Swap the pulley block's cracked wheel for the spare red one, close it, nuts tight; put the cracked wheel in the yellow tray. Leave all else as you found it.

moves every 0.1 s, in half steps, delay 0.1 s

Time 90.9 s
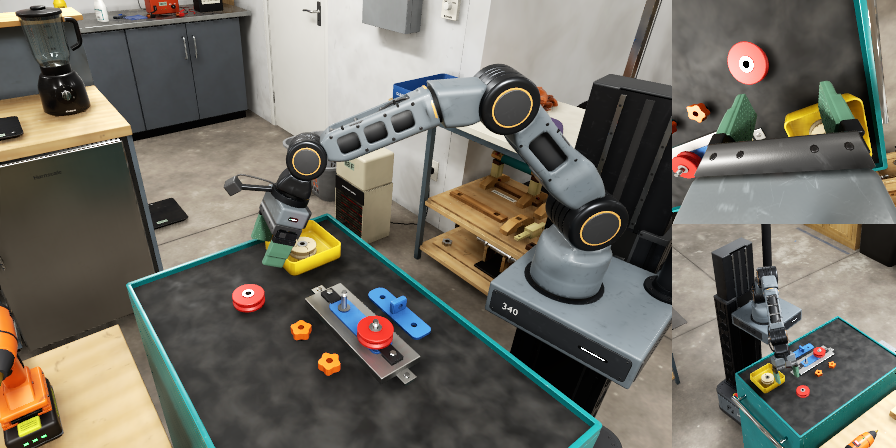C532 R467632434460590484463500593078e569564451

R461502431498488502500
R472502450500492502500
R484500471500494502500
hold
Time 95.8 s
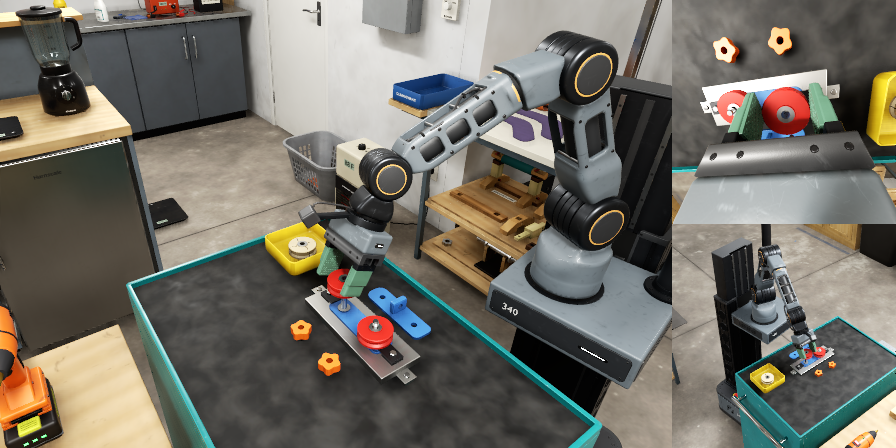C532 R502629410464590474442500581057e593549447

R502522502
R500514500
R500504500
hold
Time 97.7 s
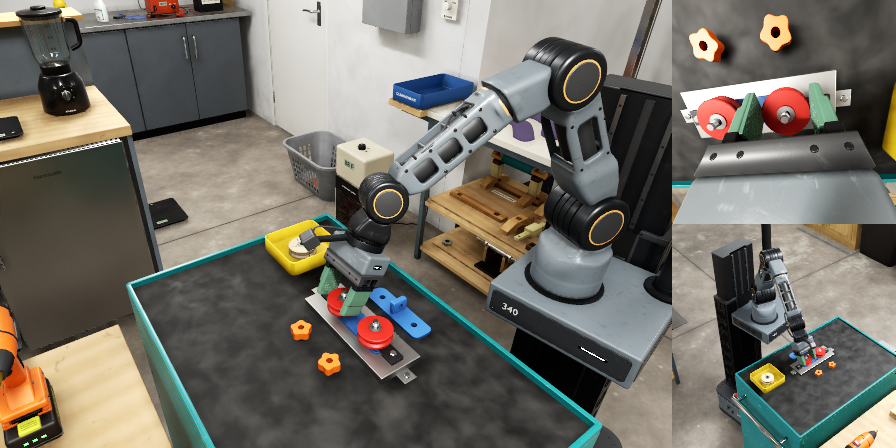C532 R502639410464590474442500581060e589551445

hold
R500496500
R500484500
R502468500500500500462
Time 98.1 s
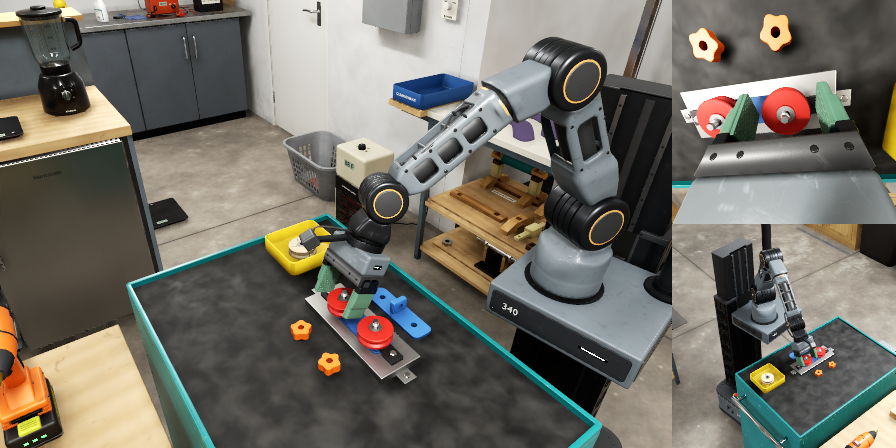C532 R502639410464590474442500581072e589551445

R514462503
R532466506502500498500
R557476510502502496500
R579488514502502496500
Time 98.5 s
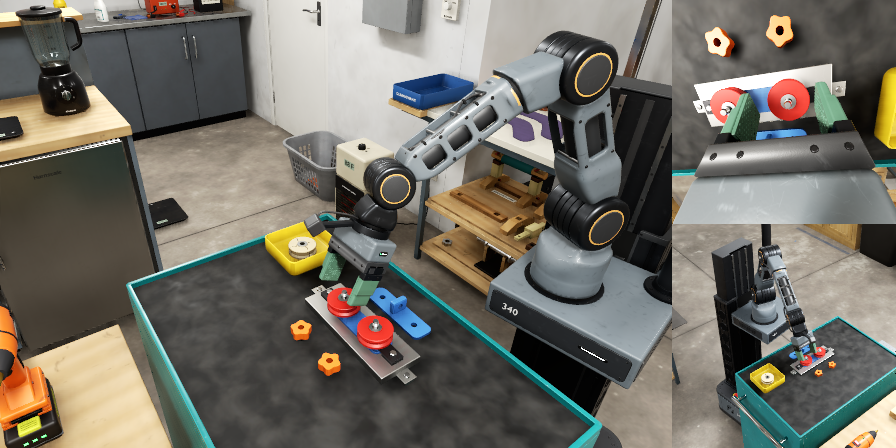C532 R505632410464590475442500581065e595548447

R585500517502502496500
R579506516502500494500
R561508513502500496500
R542506507502500496500
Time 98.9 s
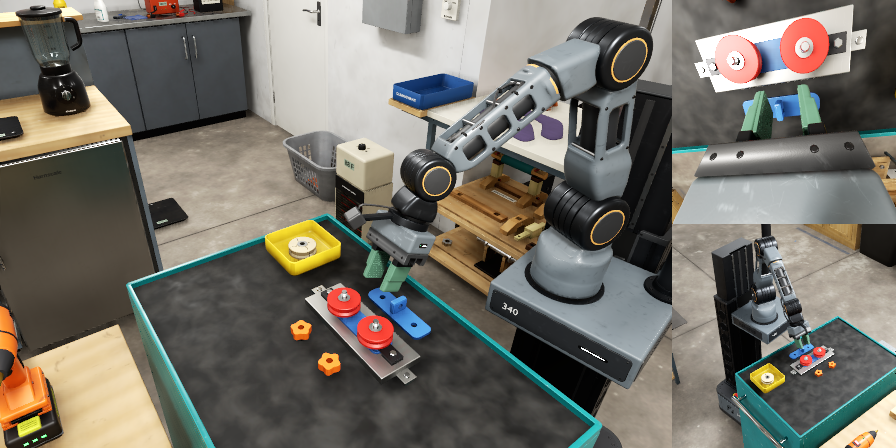C532 R522631413467591477443500582034e608544451

R520504504
hold
R500500500
hold
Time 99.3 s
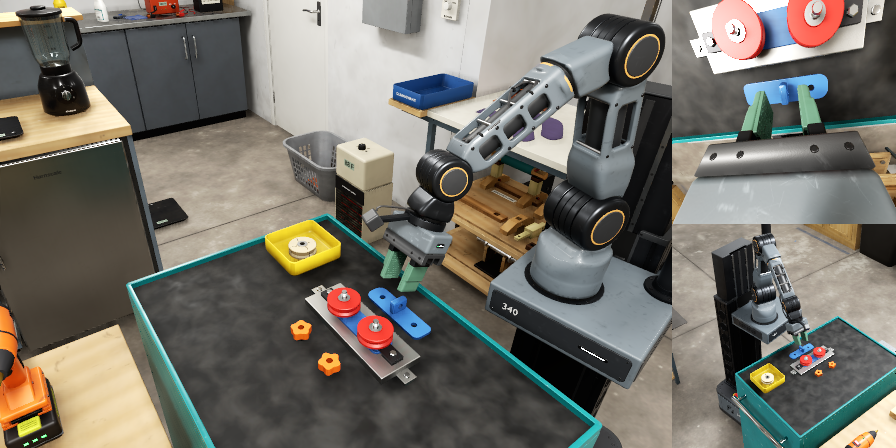C532 R528632415468592477443500582034e612543452

hold
hold
R500518498500502500500
R502534496500504500500
R502542496
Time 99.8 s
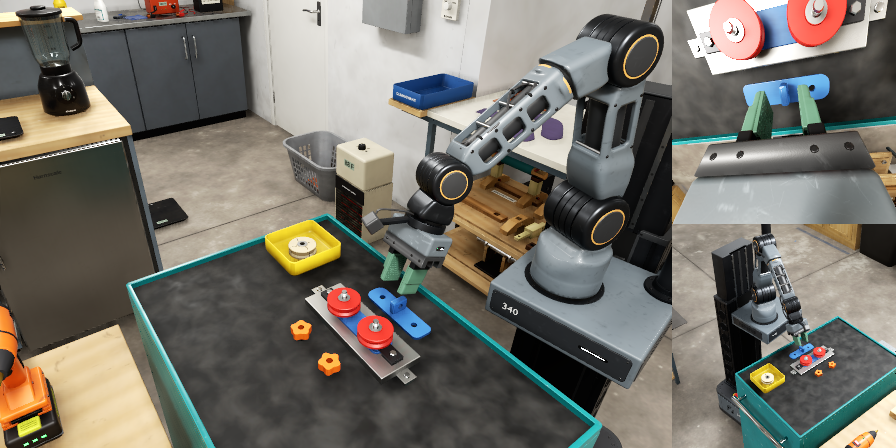C532 R528634414468592478444500583034e611543452

R500540496
R500538498
R500532498500500500466
R500518500
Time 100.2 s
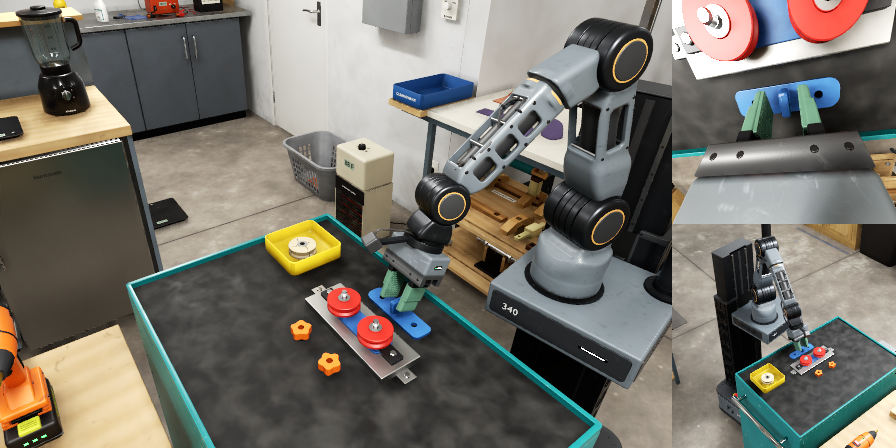C532 R528643414468592478444500583034e607544450

R500508500
hold
hold
hold
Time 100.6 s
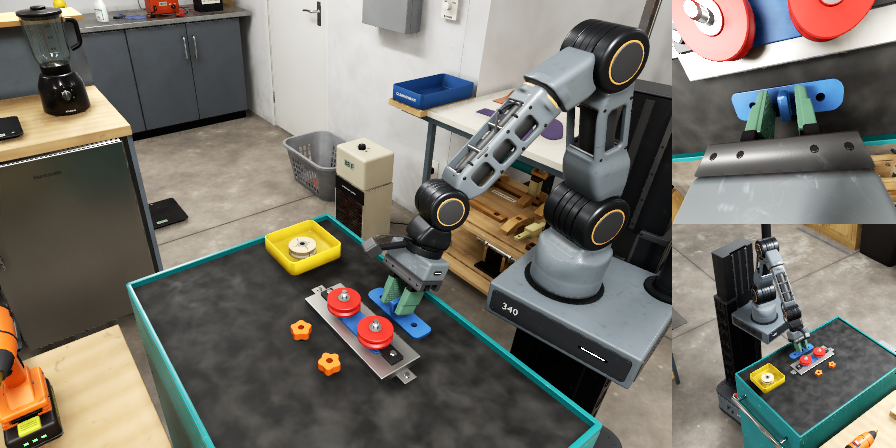C532 R528644413468592478444500583023e605545449

hold
hold
hold
R500484500
R498464498
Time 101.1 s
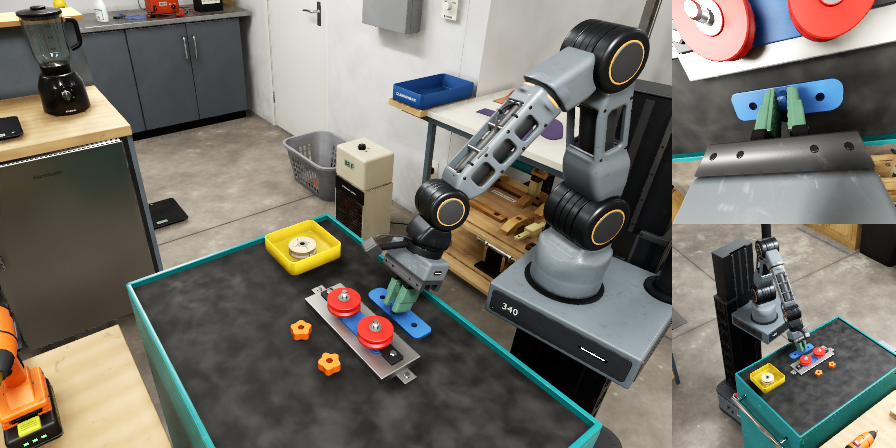C532 R528644414468592478444500583012e605545449

R487442491
R471432484
R454432472
R441442461
